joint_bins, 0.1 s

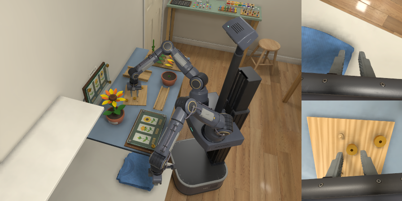R joints 44 49 41 84 -58 64 -68, 515 -370 55, 0 0 -100, 99 -11 0, 35. L joints -18 55 -70 77 37 66 121, 522 397 131, 0 0 -100, 21 98 0, 28. Torso joints 498. Base. Camera 697 914 1335, -17 -67 -72, -98 22 2

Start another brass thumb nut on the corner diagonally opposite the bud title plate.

128 131 126 128 126 125 129 82 128 128 128 128 128 128 128 65 128 128 128 128
